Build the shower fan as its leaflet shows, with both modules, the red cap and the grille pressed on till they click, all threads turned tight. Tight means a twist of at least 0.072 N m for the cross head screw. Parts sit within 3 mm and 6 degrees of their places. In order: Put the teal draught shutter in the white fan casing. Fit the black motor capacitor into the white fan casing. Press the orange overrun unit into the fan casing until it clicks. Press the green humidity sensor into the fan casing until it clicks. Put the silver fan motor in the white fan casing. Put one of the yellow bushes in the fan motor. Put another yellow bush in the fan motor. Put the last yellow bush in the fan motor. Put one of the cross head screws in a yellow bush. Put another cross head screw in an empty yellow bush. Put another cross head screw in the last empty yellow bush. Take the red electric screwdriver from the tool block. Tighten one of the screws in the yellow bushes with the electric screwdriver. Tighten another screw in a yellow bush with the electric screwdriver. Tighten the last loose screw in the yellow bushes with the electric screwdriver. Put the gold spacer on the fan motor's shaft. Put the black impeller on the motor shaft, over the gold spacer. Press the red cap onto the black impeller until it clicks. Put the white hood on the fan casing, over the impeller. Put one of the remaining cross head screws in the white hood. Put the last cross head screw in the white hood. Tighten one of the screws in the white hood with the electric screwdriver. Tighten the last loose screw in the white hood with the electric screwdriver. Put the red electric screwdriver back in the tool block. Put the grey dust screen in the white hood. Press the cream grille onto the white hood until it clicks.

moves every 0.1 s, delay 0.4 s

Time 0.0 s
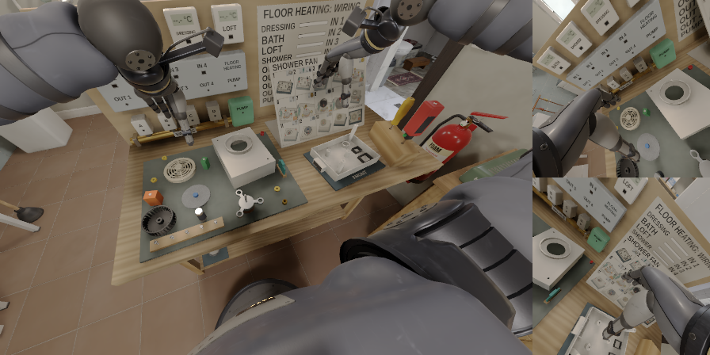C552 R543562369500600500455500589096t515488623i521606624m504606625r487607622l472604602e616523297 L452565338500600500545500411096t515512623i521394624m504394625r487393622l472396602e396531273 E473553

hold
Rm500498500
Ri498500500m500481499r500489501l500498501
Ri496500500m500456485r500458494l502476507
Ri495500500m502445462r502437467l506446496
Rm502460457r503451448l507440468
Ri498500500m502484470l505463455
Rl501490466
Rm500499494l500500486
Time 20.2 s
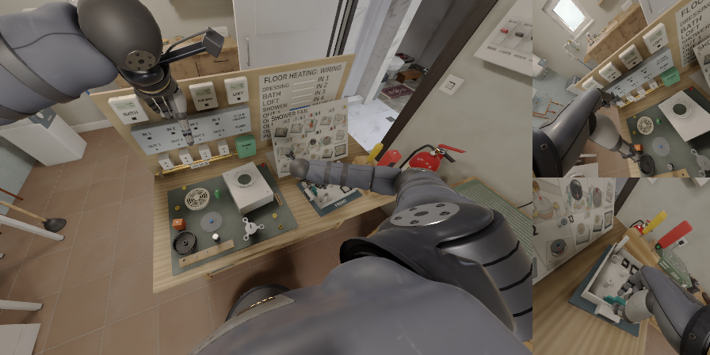C552 R552663362505600500590495543007t515531624i515563626m507543571r490540562l478539556e595594315 L452565338500600500545500411096t515512623i521394624m504394625r487393622l472396602e396531273 E473553

R452495504500483501500r500501501
R448497503500482501500
R449497501500482501500r500500501e472506513
R451497498500481501500
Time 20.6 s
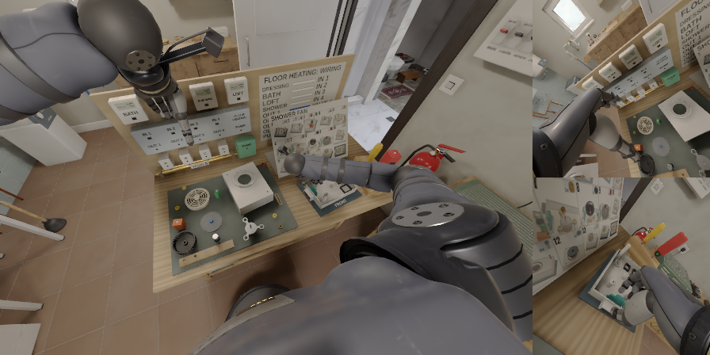C552 R544655363505600501585495552020t515523624i515571626m506543574r490540565l479539559e593594317 L452565338500600500545500411096t515512623i521394624m504394625r487393622l472396602e395531273 E473553

R452497495500481500500
R452497492500482500500
R453496490500482501500
R457497488499482501500e478502506
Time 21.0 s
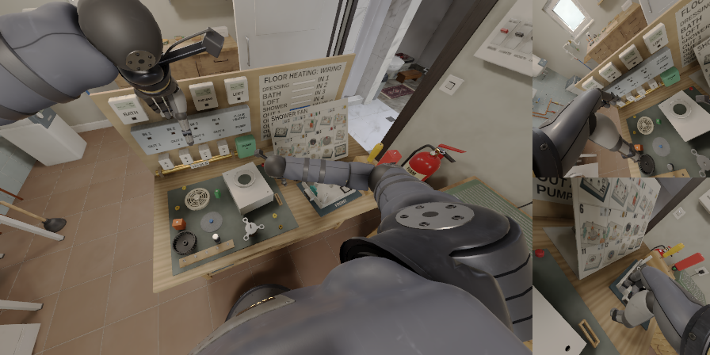C552 R522654364503600502568496573021t515521624i515572626m506543574r490540566l478539559e582598322 L452565338500600500545500411096t515512623i521394624m504394625r487393622l472396602e396531273 E473553

R460497487499482501500e481500506
R462497485500482501500e481501505
R463497482500483501500e481503503
R464499477499484501500e481504501
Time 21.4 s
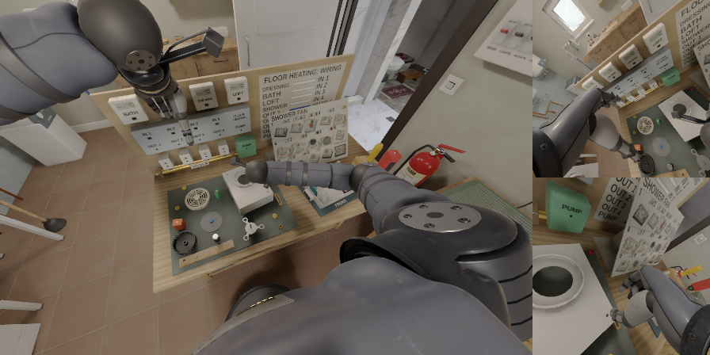C552 R501653360503600502546497589021t515521624i515572626m506543574r490540566l478539559e570601325 L452565338500600500545500411096t515512623i521394624m504394625r487393622l472396602e396531273 E473553

R465501471499483500500e481505499
R466503467500483500500e480506497
R467504464500483501500e480507496
R471505463499483501500e482507496
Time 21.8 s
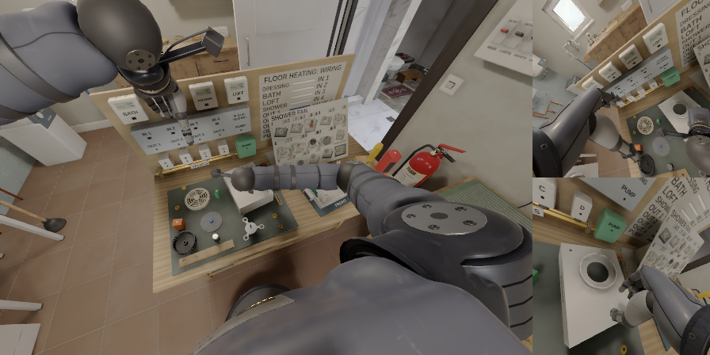C552 R485651354501600502521498598021t515521624i515572626m506543574r490540566l478539559e561601327 L452565338500600500545500411096t515512623i521394624m504394625r487393622l472396602e396531273 E473553

R474505462499483500500e484506496
R476504460499482500500e484506495
R476504457499482501500e484506495
R477504456499483501500e482506494
